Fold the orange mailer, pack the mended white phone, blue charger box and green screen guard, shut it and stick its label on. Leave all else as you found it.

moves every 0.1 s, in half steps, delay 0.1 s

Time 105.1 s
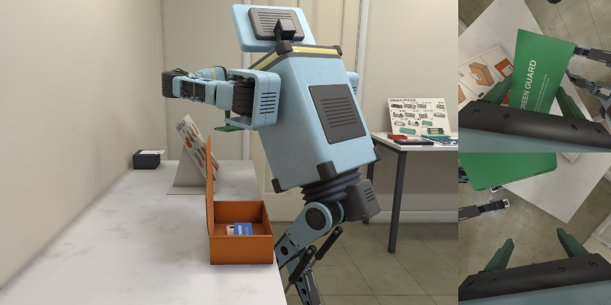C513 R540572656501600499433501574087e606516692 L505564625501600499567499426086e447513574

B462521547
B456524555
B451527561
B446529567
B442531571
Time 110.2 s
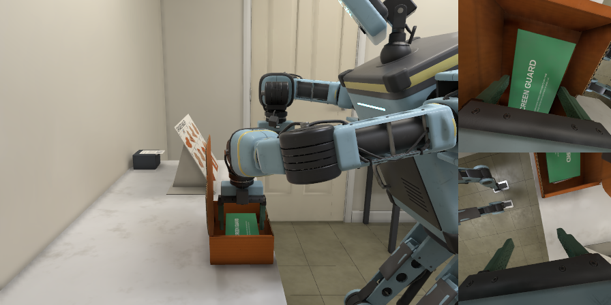C513 R537572510501600500400501499087e553516584 L508607461500600500600500499098e536537391

R389486515466502496500 L508398476503500500460e501440460
R379484513458502496500 L513418435510500499460e517458411
R378482506452504496500 L516440401516500496460e535476378
R378478500445504495500 L515446389518498496500
R378478497445504495500 L512450391521498496500
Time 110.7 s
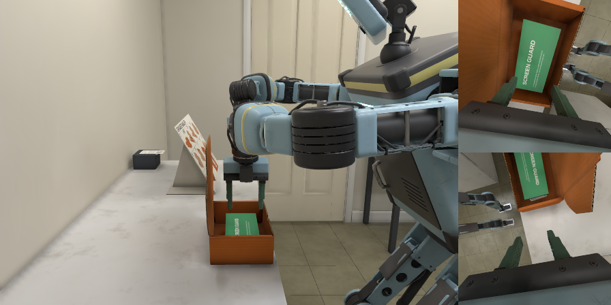C513 R510568513504595469400504501050e556521588 L510586449500600507600500499061e539526375

R383484499451504495500 L509456397524500496500
R404490498463502496500e464524457 L499462398528498495500
R449494496480502500500e481508474 L479466401537498495500e577506410
L455466410544498494500
L423466438547498494500
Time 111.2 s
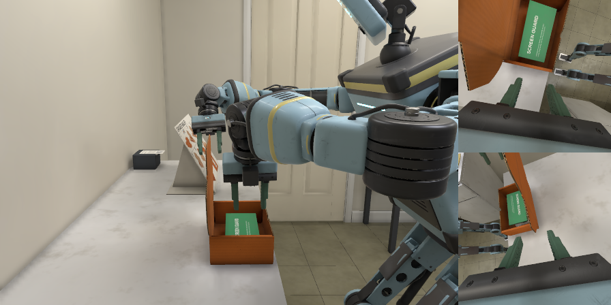C513 R484564513506577436400508500050e550528580 L511575422503595532600496500050e557526345

R500504500500500500500 L399470464541498494500
L390466484533498496500
L401466492526498498500
L445478497514500497500
Le490492513
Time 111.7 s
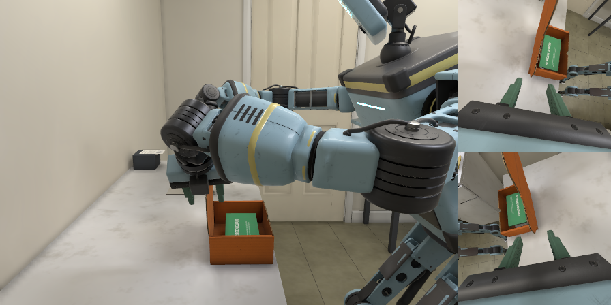C513 R484564513506576436400508501050e550528580 L486565412507577563600492500050e554531350

hold
L500500500499498501500
hold
hold
R512526486500502511490 L514526526500504511490
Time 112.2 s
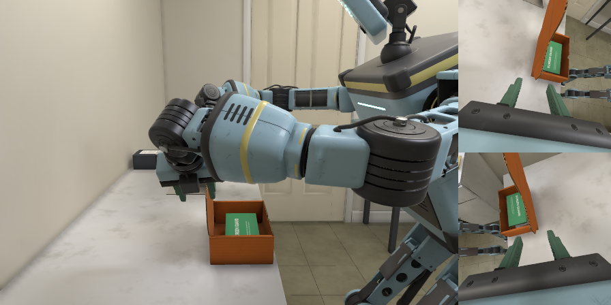C513 R484564513506576436400508501050e550529580 L484564411506576565600492500050e552529351

R523550469501504521475 L526550550501506521475
R519558459500504517500 L523558556501504516500
R507548458 L509548544
R501532472 L501534527
R497512491 L497512508
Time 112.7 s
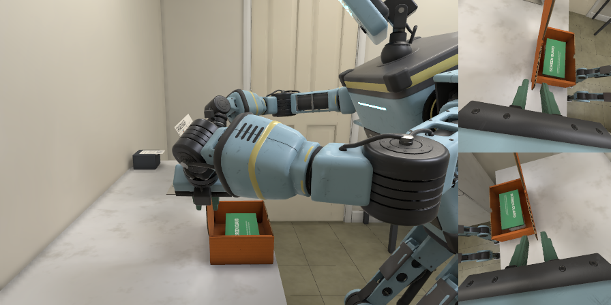C513 R487574505496577436400497503025e552534583 L488575422501576565600502497025e555536350

R500500500
R501498501500500500475 L501498501499500501475
hold
L499500499500500500500
hold
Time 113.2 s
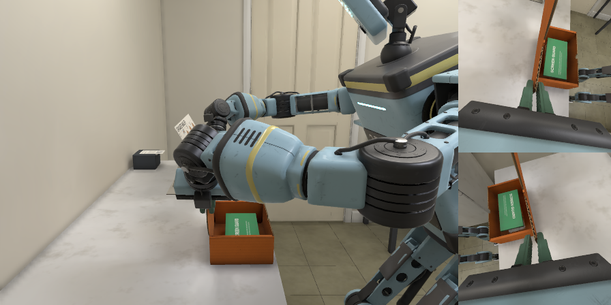C513 R487576504496577436400497503005e552535582 L488576423500577564600502497003e554536350

hold
hold
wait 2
R497500500
hold
hold
